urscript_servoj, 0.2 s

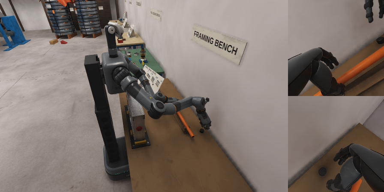R joints 33 56 -45 81 45 -72 113, 638 -397 132, 15 37 -92, 21 -92 -34, 55, tips 17 11 123, 27 83 125, 6 82 124, -13 40 67. L joints 46 10 -89 78 -15 -74 103, 532 -137 109, 38 -2 -93, -92 5 -38, 55, tips 17 -11 124, 27 -82 125, 6 -82 125, -16 -83 121. Torso joints 739. Base. Camera -11 -1075 984, 21 79 -57, 96 -27 -3
servoj([0.5804, 0.9748, -0.7784, 1.4094, 0.7809, -1.2524, 1.9731]) # right
rq_move(108) # right
set_thumb([0.017, 0.011, 0.123]) # right
set_index([0.027, 0.083, 0.125]) # right
set_middle([0.006, 0.082, 0.124]) # right
set_ring([-0.013, 0.040, 0.067]) # right
servoj([0.7993, 0.1763, -1.5481, 1.3696, -0.2700, -1.2916, 1.7992]) # left
rq_move(110) # left
set_thumb([0.017, -0.011, 0.124]) # left
set_index([0.027, -0.082, 0.125]) # left
set_middle([0.006, -0.082, 0.125]) # left
set_ring([-0.016, -0.083, 0.121]) # left
set_torso([0.739])
set_base([0.000, 0.000, 0.0000])

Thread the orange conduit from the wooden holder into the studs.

servoj([0.6457, 0.9108, -0.8717, 1.3306, 0.6859, -1.2713, 1.9233]) # right
rq_move(107) # right
servoj([0.7981, 0.1790, -1.5465, 1.3725, -0.2696, -1.2894, 1.8004]) # left
rq_move(109) # left
set_index([0.027, -0.083, 0.125]) # left
set_middle([0.006, -0.083, 0.125]) # left
set_base([0.000, 0.000, -0.0001])
